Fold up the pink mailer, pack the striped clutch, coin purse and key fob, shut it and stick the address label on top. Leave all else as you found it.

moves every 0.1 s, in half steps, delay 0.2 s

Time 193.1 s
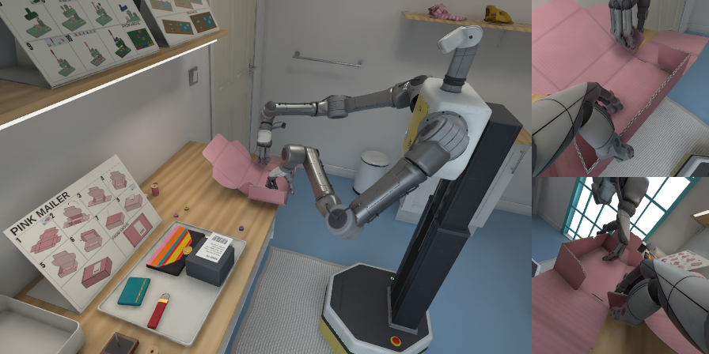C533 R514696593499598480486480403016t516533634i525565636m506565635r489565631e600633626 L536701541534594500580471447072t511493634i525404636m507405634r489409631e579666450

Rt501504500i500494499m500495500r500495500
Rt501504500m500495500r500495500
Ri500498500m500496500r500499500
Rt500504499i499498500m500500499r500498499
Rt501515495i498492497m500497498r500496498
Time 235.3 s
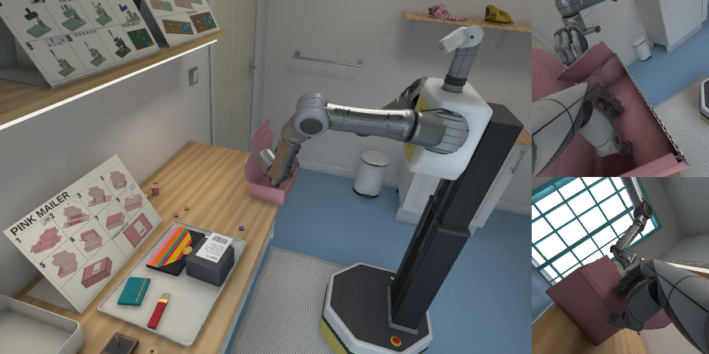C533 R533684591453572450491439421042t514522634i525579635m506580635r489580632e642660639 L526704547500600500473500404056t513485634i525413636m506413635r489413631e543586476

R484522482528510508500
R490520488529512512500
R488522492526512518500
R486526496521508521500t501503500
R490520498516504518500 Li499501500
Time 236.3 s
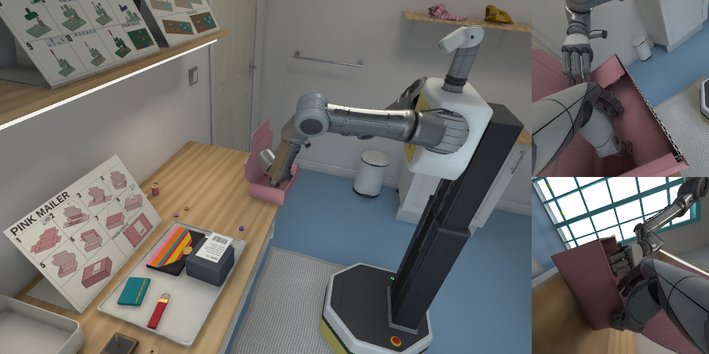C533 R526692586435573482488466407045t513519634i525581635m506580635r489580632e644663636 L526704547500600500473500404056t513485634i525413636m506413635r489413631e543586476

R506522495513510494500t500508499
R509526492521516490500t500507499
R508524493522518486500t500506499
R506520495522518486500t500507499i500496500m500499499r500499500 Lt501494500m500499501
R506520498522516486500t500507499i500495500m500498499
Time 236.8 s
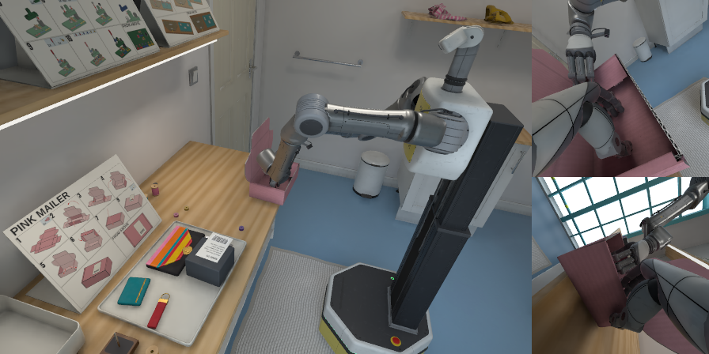C533 R527695586437577493481475405040t514522634i524579635m506578635r489575632e645665635 L526704547500600501473501404056t513486633i525413635m506413635r489413631e543586475

R506518500518516487500t500508499i500495500r500499500 Li499502500
R504516502515514490500t499508499i500495500m500498500r500499500 Lt501494501
R505514503511508491500t499508499i500495499m500497500r500498500
R507512505505504493500t499508499i500493499m500496500r500497500 Lm501500501
R505510506500502494500t499509498i500493498 Lt501495500
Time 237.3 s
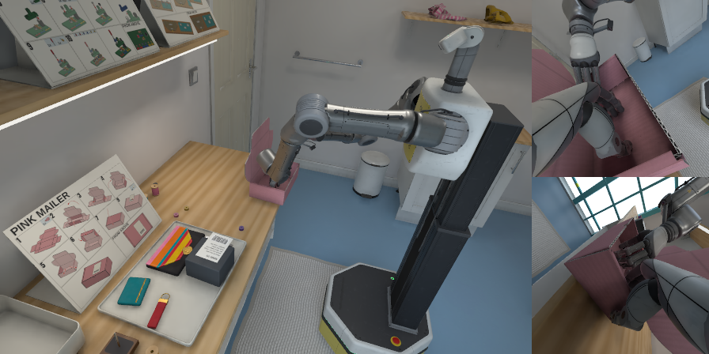C533 R528700587446583515465495406031t515528633i524575635m506576634r489574632e644669629 L526704547500600501473501404056t513485634i525412635m506413635r489413631e543586476

R502508506500500497500t498509498i500492499m500496500r500497500
Rt498509497i500491498m500496499 Li500503500
R502504506t498510498i500489498m500495499r500498500
R502506506t498511497i499488497r500498500
Rt497512497i499487497m500495498
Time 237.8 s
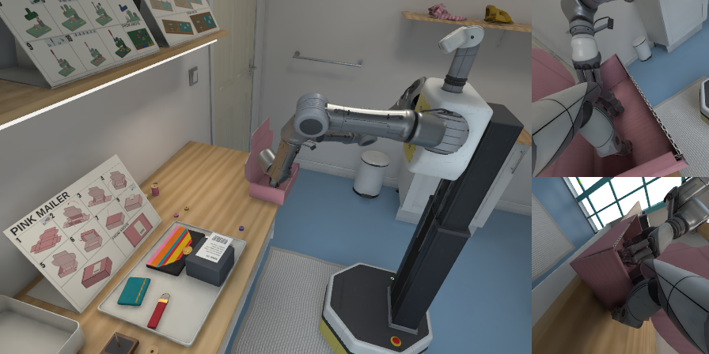C533 R529701587449584517464498407023t516533633i524573635m506572635r489570632e643669629 L526704547499600500473500404056t513485634i525412635m507413635r489413631e543586476

Rt497513496m500495498
Rt497514496i499487497m500494498
Rt497515495 Lt501496500m500501501
Rt497516495i499486496 Li499504500
Rt497517494i499485496m500494498
Rt496518494
Rt496519493i499484495m500493497
R501506504496500501500t496520493
R501506504487500503500t496520492
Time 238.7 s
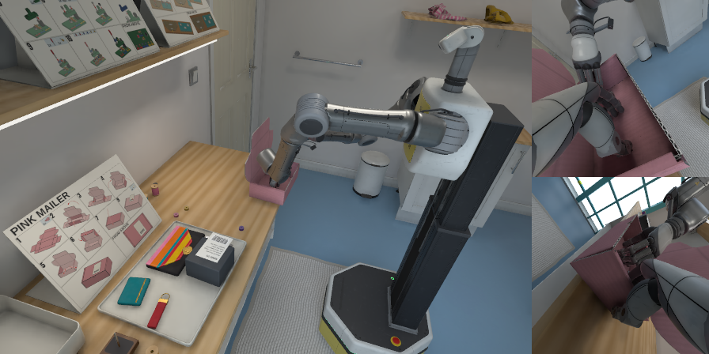C533 R529701588449584517464497407020t516535633i524572635m506570634r489568632e644668629 L526704547500600501473500404056t513485634i525413635m507413635r489413631e543586476

R501506504487500503500t496520493 Li500504500
R503504503t495519493r500496498
R501504502t495519493m500492497r500495498
Rt495520493i498482495m500490497r500494498
Rt495521493r500495499
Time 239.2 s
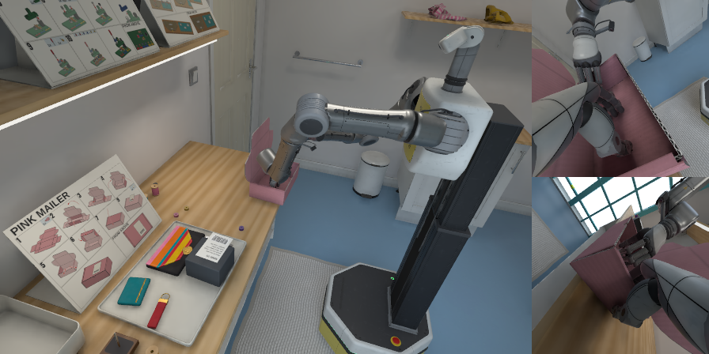C533 R529701588447584511464490407019t516535632i525571635m507570634r489569632e646669630 L526704547500600501473501404056t513486634i525413635m506413635r489413631e543586476

R503504503491500502500t495521493
R504504505481500506500t494521492
R502504506482500507500t494523492m499491497r500495498
Rt494522492
R502502499497500500500t494521493m499492497r500494498 Li500503499
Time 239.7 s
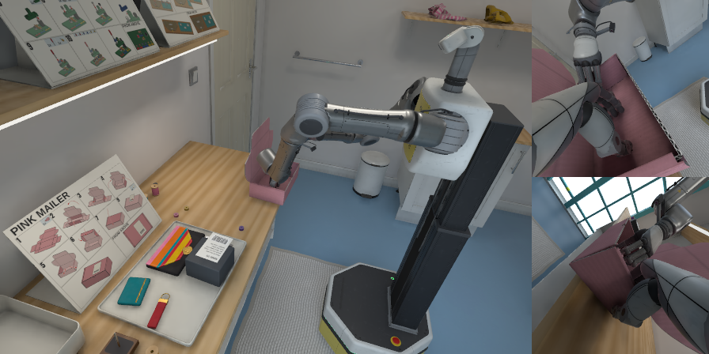C533 R530701588445584506464483408016t516536633i525567635m507568634r489567631e647669631 L526704547500600501473501404056t513485634i525413636m507413635r489413631e543586476

R500502497t493520493m500492497 Lm500499500
Rt493520492
Rt492520492 Li500498501
R500502497494500502500t492521492i499491497m499493497 Li500497501
R502502499484500506500t492520492 Lm500500501
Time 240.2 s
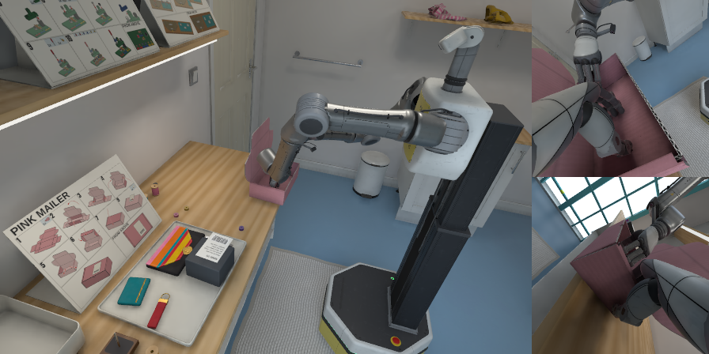C533 R530701589444583503465480409009t517538632i524562634m507564634r489566631e648669632 L526704547499600500473500404054t513485634i525416635m507413635r489413631e543586476

R502502499481500506500t491520492r500495498 Li500496501
R500500497487500503500t491520493 Li500495501
Rt491520493i500495499r500494498
Rt491520492 Li501494501
Rt491521492i499496498m500494498 Lm500501501
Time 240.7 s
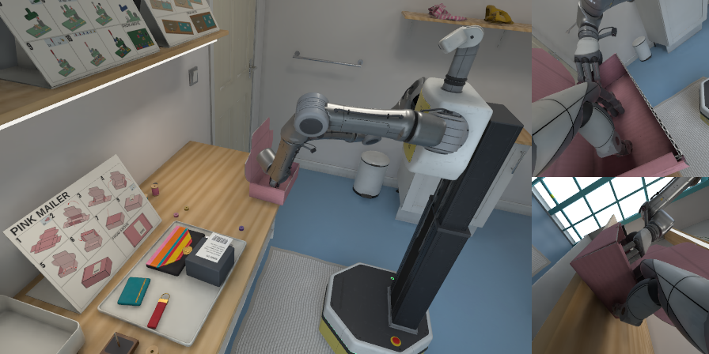C533 R530701589442581495466470411006t517539632i524559633m506562633r489566631e650668633 L526704547500600500473500404054t513485634i525416635m507413635r489413631e543586476

R500502494504502502500t491521492i499496498 Li501493500
R499504493522504505500t491521492
R498504491538504507500t491520492r500493497 Li501492500
R497504490542504509500t491520492m500494497
R496506493539504514500t491521492i499494498m500493497
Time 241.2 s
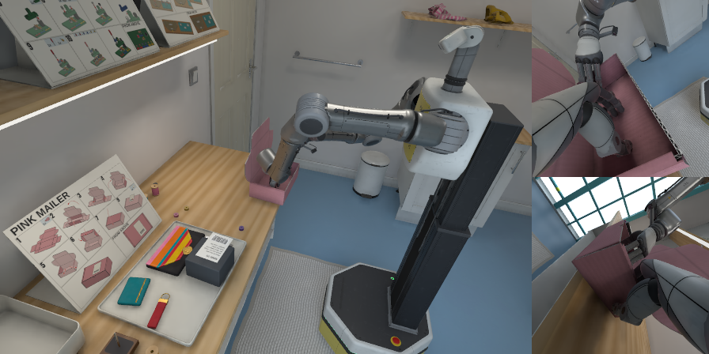C533 R530701589440580505465480408005t517540632i524560633m506562634r489565631e651669632 L526704547500600500473500404056t513485634i525412635m507413635r489413631e543586476

R496508495528502526500t491521492i499493498r500496499
R496514498516502531500t491521492 Li500498500
R497524500507502520500t491521492i499492497 Li499499500
R496532501504500507500t491521491i499493497 Li499500501
Rt502524490i498490496m499495498r500499500 Lt501497500
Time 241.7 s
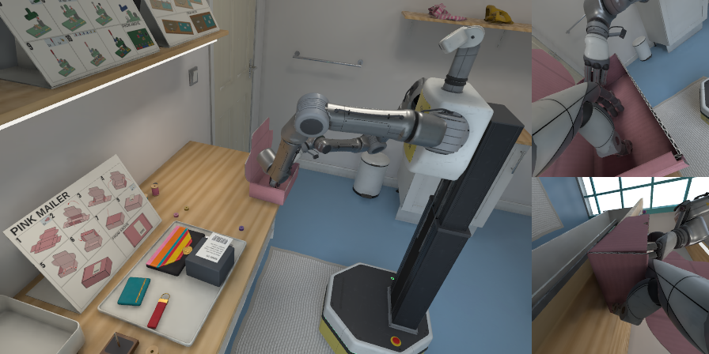C533 R529702589428564526464497407004t517540632i524560634m507561633r489562630e655676623 L526704547499600500473500404057t513485634i525410635m506413635r489413631e543586476

Rt502525490i498491496r500499500 Li500501501
Rt502525490 Li500502500m500501501
Rt502525490
Rt501515495i500494498m500497499 Li500502500
Rt500503499i500499500m500499500r500499500 Li500503500m501501501
Rt500499500i500501500m500501500r500501500
hold
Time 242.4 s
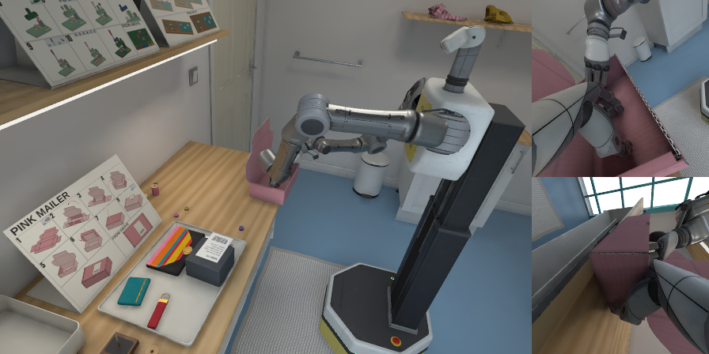C533 R529702589429566526464497407005t517539633i524559633m506561633r489562630e654676623 L526704547499600501472501404057t513485634i525411636m506414636r489413631e543586476

Rt500500499i500501500m500502500r500502500 Li500504500
Ri500502500m500502500r500502500 Lm501500500
Rt500498499i500504500m500504500r500505500 Li500505499
Rt500498500m500504500
Rt500498500
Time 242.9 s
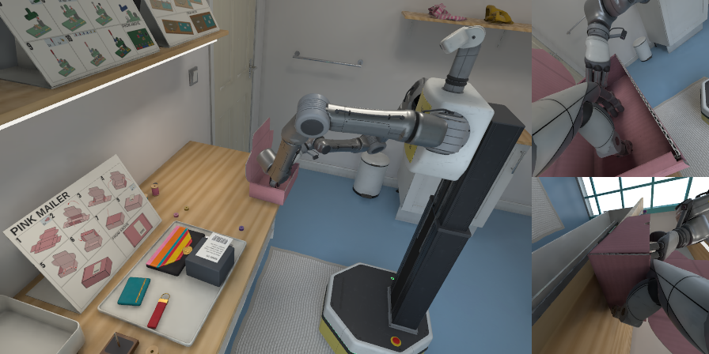C533 R529703588430567525464497407011t516535633i524561633m506563633r489564630e654676623 L526704547499600501473501404057t513485634i525411636m507413635r489413631e543586476

Li499503500
Rt500499501i500503501m500502501r500502500 L500510494500500500500
Rt500498501i501505501m500503501r500503501 L499482496501500504500
Ri501505501m500503501 L495464497505500512500m500501501
R500520506t500498501i501503501m500502501 L489468499508500522500t500501500i500498500
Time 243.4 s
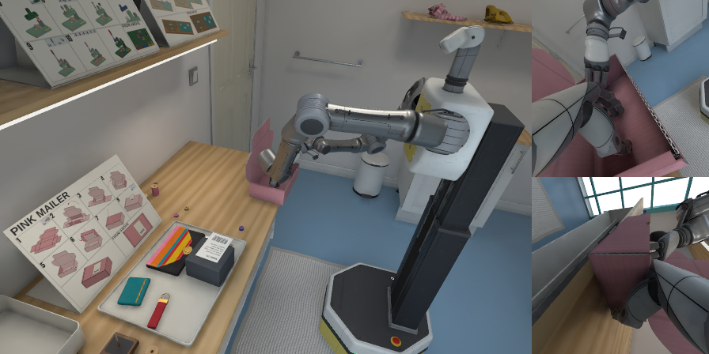C533 R529703588430567525464497407018t516533633i524566634m506567634r489569630e654676623 L526704546499600500473500404053t513483634i524415635m507413635r489413631e543586476

R500508506i500503502e514510488 L487488498509502529500t500503500m499500500
R500480506502498509500e506504498 L486498499512502532500i501497500
R498462504500498503500i500502501e495494510 L482498500512502532500
R498466501496500495500e480484517 L482496497512502532500
R500484500494500487500i500500499m500501500e472480516 L486496496512502535500
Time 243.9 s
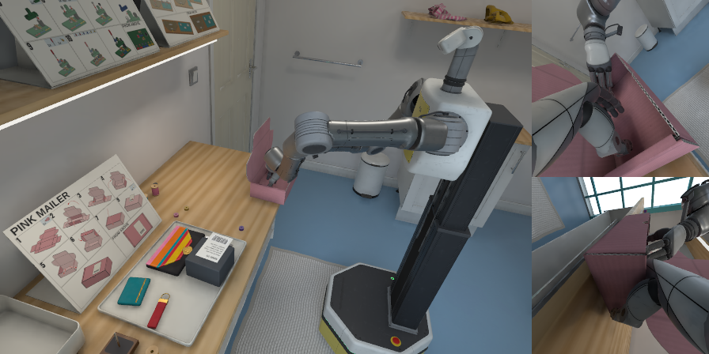C533 R528700589430566526464498407024t515531634i525571636m506570635r489571631e654677622 L521699546475597508472501404055t513485634i525414635m506413636r489413631e543592457

R497492500493500482500 L486498496512502535500
R496496498494500484500 L483500499513502534500
R497498500497500490500 L483502499513502534500
R496500501499498496500 L482502500512500529500
R481498506500496500500 L477500504
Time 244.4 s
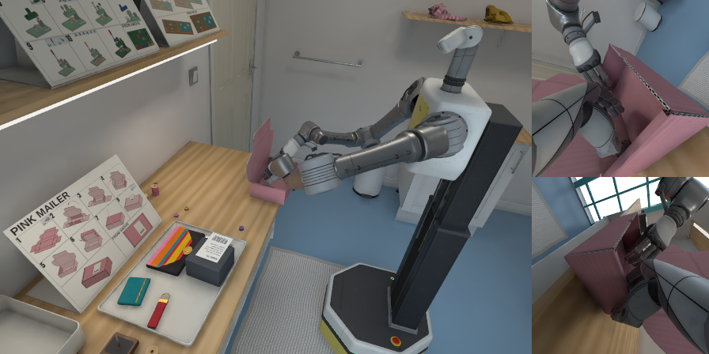C533 R528697589439576522464498407024t515531634i525571635m506571635r489571631e648672627 L515697546448583518469502405055t513485634i525413635m506413636r489413631e549614439

R468500509 L474502507502498506500
R465500512500496500500 L471500509501496502500
R465498509500496500500 L472500508500496500500
R465498509500496500500 L472498508500496500500
R465498509500496500500 L472500508500496500500
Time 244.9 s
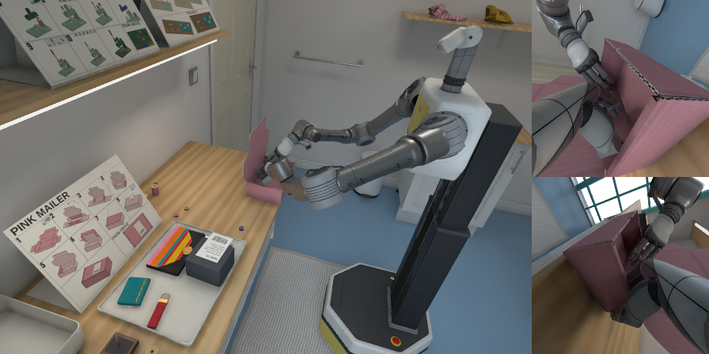C533 R520698591439577520467498406024t515531634i525571635m506571635r489571631e642668628 L507697548439577520471502404055t513485634i525413635m506413636r489413631e552624437

R467498510500496500500 L472498508501496502500r500499500
R481484506500496500500 L487484503501496502500
R519448494 L520450493
R553420488r500501500e525498520 L552422481
R576420490 L569418467
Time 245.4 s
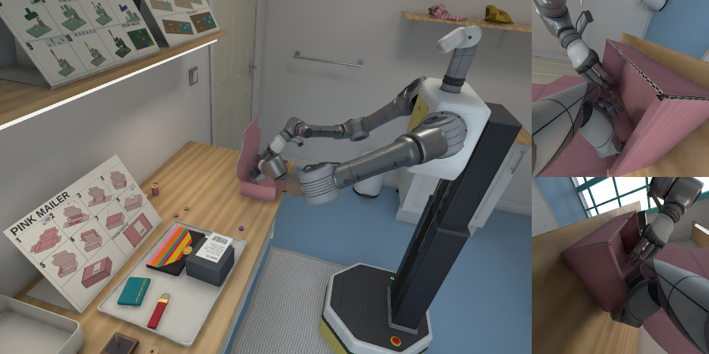C533 R513695593439577518470498405024t515531634i525571635m506571635r489571631e633663630 L501695549438577518475503403055t513485634i525413635m506413636r489412631e551623441

R584426496 L573426459
R585432501 L573432456
R588440501500500500500 L574440455499500498500
R594452499 L580450452
R600462496e564502522 L589462450
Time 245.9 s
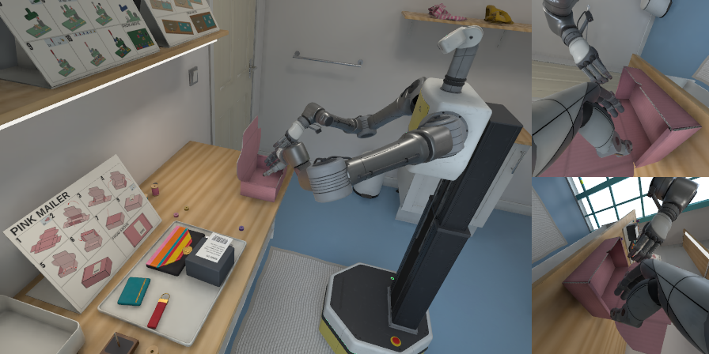C533 R534674591438576518470498405024t515531634i525571635m506571635r489572631e645662638 L519674539438576518475503403055t513485634i525413635m506413636r489412631e552609426

R607470492e570504517 L596472449
R591480493e561500513 L583480458
R549490495e532498507 L544490478
R513498500e506500500 L512500495
hold
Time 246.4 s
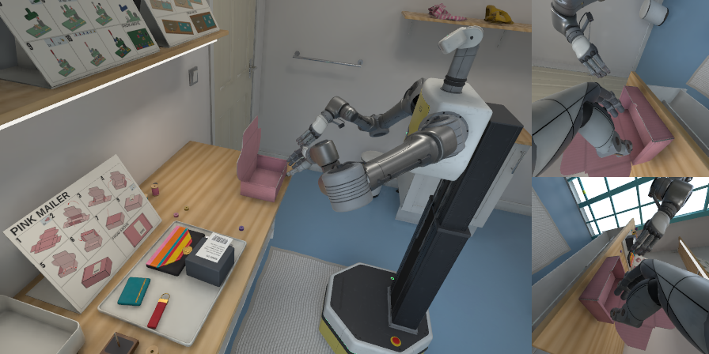C533 R558666590437576518470498405024t515531634i525571635m506571635r489572631e663662644 L541666527438576518475503403055t513485634i525413635m506413636r489412631e560604411

L500502500
hold
hold
R506498498 L506498498
R509498498 L506498498
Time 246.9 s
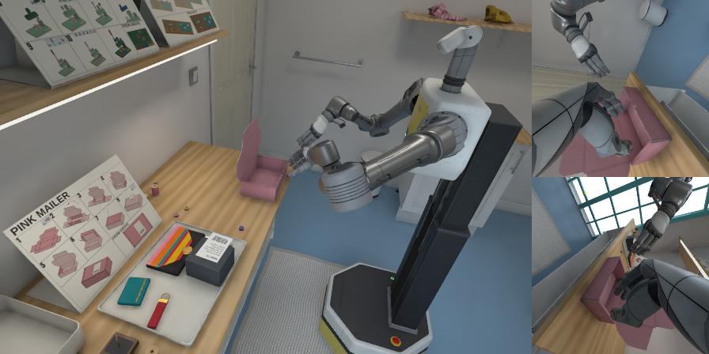C533 R558666590438576518470498405024t515531634i525571635m506571635r489572631e664662644 L541666527438577518475502403055t513485634i525413635m506413636r489412631e560604411

hold
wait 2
Lt500501500i500498500
Lt498513501i500484498m500491499r500497500
Lt496529498i500464490m501472494r500483498
Lt494545486i500456483m500456485r500464490
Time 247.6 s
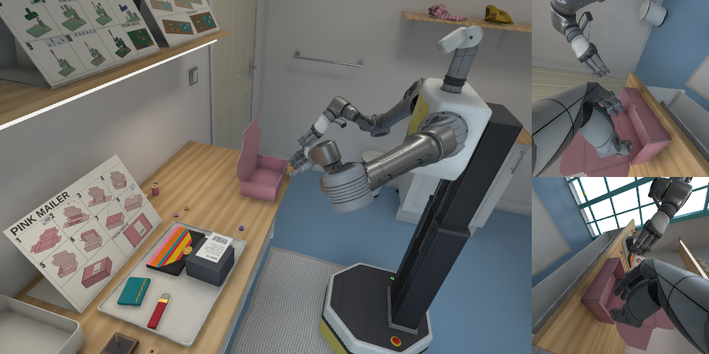C533 R559666590438576518470498405024t515531634i525571635m506571635r489572631e665662644 L542666527438577518475502403057t513486634i525412635m506413636r489412631e560604410

Lt496537483i500464481m500461483r500456482
Lt498523485m500473483r500464480
Lt499510492i500491493m500487490
Lt500504496
Lm500498498
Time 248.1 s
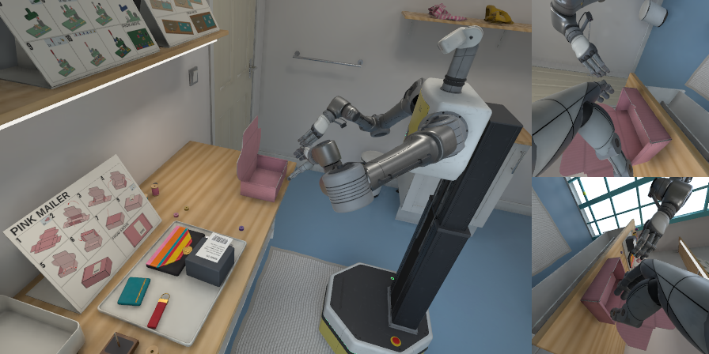C533 R559666590438576518470498405024t515531634i525571635m506571635r489572631e665662644 L542666527438577518475502403104t506536618i525360614m507361615r489361612e560604410

Lt500501498r500499499
B501502500
B505511500
B511523501
B517534501
B521544501
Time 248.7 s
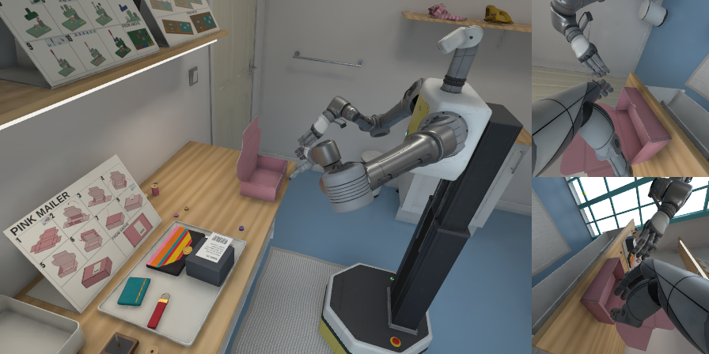C533 R559666589438576518470497405024t515531634i525571635m506571635r489572631e663662643 L541666526438577518475502403104t506539615i525358612m507357612r489357608e559604409

B524551501
B526554501
B526554501
B525551501
B522545502
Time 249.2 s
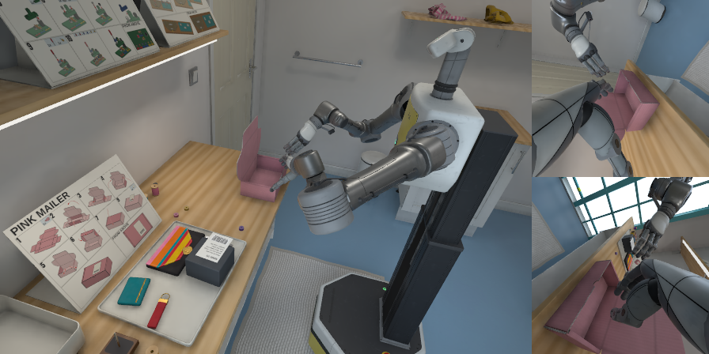C533 R540666568438576518470498405024t515531634i525571635m506571635r489572631e645662623 L522666505438577518475502403104t506539615i525358612m507357612r489357608e541604388

B517537502
B512525501
L510496505 B506512500
hold
hold
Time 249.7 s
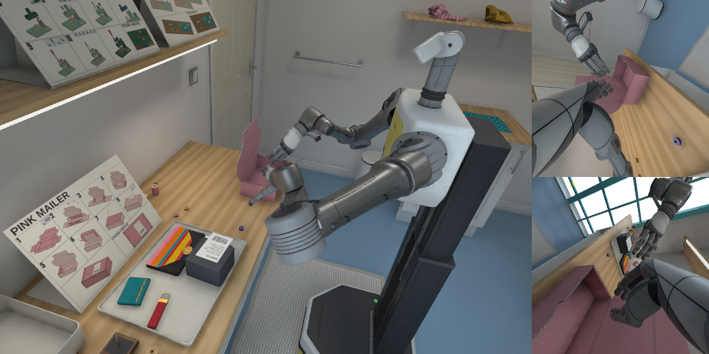C533 R523666548438577518471498404024t515531634i525571635m506571635r489572631e628662604 L505666485438577518476503403104t506539615i525358612m507357612r489357608e526604369

hold
hold
hold
hold
hold
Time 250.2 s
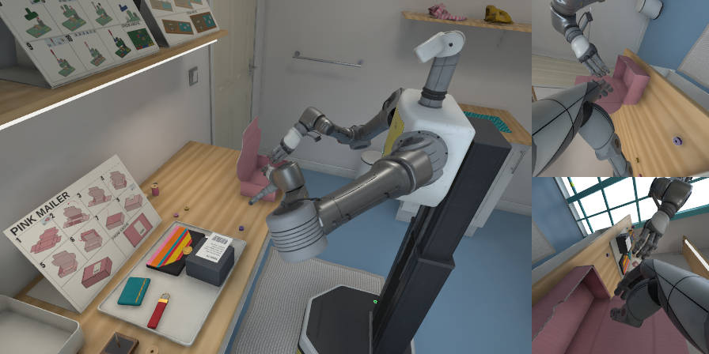C533 R523666549438576517471498404024t515531634i525571635m506571635r489572631e627662604 L506666486438577517476502403104t506539615i525358612m507357612r489357608e525604369

hold
R514504546497500490500t500497500i500503500m500503500r500502500 L481502490503486495500t500498501i500504503m500502502r500502503
R520508591495500478500t499494500i500506500m500506500r500506500 L459508480508474488500t501494504i500507507m500506506r500506506
R525508608493500477500t499491500i500509500m500509500r500509500e539422567 L451506476508468485500t500493508i500510509m500509509r500509509
R526508610492498475500t498490500i500510500m500510500r500510500e534426555 L452504475507468486500t501490509i500511509m500510510r500511509
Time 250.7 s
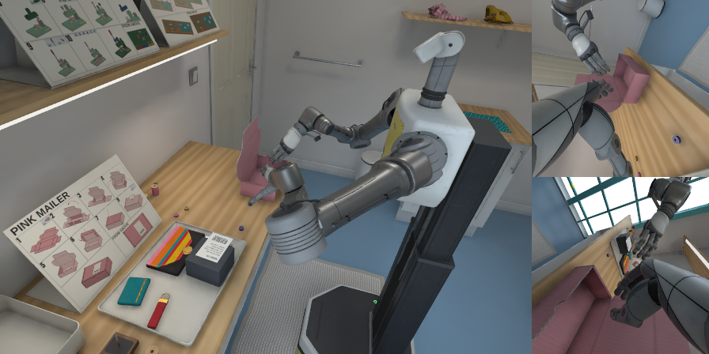C533 R524667552440578517471498404025t515530634i525572635m506572635r489572631e629659607 L504667484439578515480504402104t506538615i525358613m507358613r489357609e526605368

R525508608493498474500t498490500i500510500m500510500r500510500e525428547 L454502477508468488500i500511509m500511509r500511509
R523508607493500474500e518434540 L452500475510468487500t501494502i500505504m500506504r500505504
R522508605495500475500e509446529 L452500475508468485500t500497501i500505503m500506504r500505504
R514514599495500478500 L451500474507468486500r500504503
R477534578495500485500 L451498474508468488500
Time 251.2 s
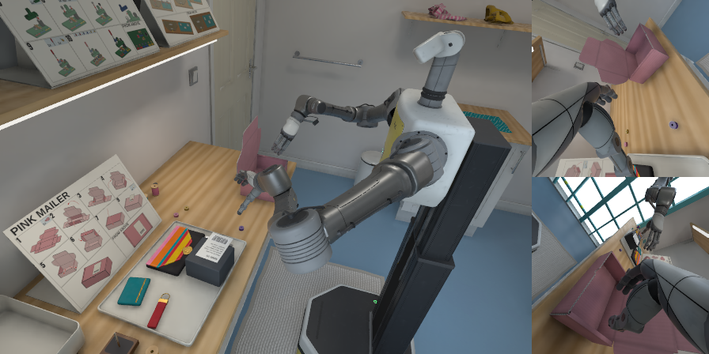C533 R531670581460591510471498404054t513516634i525586635m506586635r489586631e639639621 L490668478448585505511512401104t507526625i525374626m506372626r489372622e528607365

R447550551 L451500474508470488500t500498500
R457534524 L449502475507470486500t500498501m500501501
R484510503 L449500475507468486500t499494503i500504502m500503501
L454496474508468488500t500499500i500499499m500501500
R506496498503502500500 L454496471508468488500t500497501i499500500m500501500
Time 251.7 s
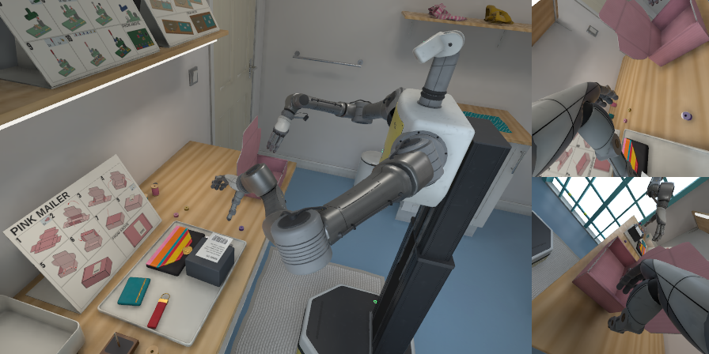C533 R525679600470595506472497404056t513515634i525587635m506587635r489587631e631637622 L477669471460592497541515410104t507523627i525376628m506376628r489376625e528607365

L452498472508468485500t499494501i500502500m500501500e491494511
L449500475508468485500t499491503i500505502m500503501e489492512
R499500498 L449500475508468488500t499493502e489498515
L451500474508468488500t499506497i500497499m500497499
L451498471507470486500i500495499
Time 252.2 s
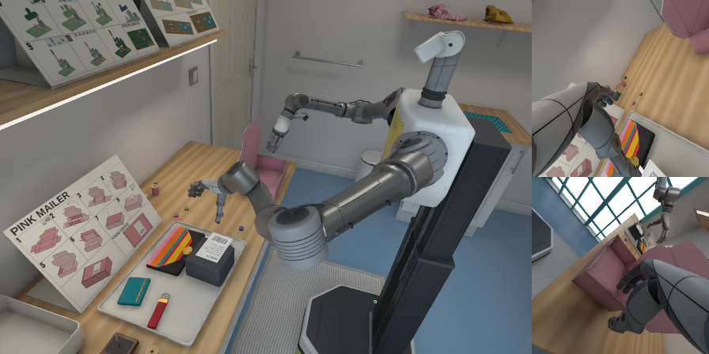C533 R525679600470595508471499404056t513515634i525587635m506587635r489587631e631637622 L463670463475597494569513428104t508515629i525380629m506379629r489376625e526605367

L451500471507470486500t499507497m500497499
L451516474508468488500
L451536474508468488500
L450550472507468486500
L454560474505470488500
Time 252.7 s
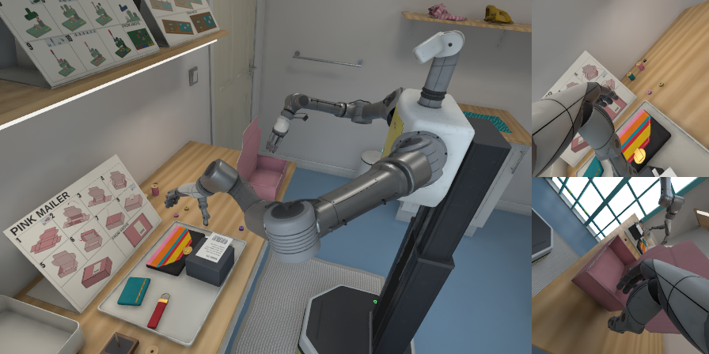C533 R525679600470595508471499404056t513515634i525587635m506587635r489587631e631637622 L450672456490599497588507453104t508521627i525376628m506376628r489376625e524606371

L474572482503482495500e492542531
L498574491e500540518
L507548496e502532511
hold
hold
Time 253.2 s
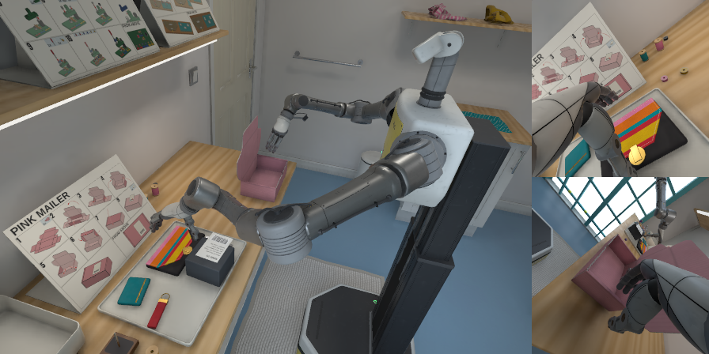C533 R525679600470595508471499404056t513515634i525587635m506587635r489587631e631637622 L441689451500600500596500472104t508521627i525376628m506376628r489376625e522615378

L502498499
hold
hold
R500498497 L500498500
R499498498 L497498500
R497498500
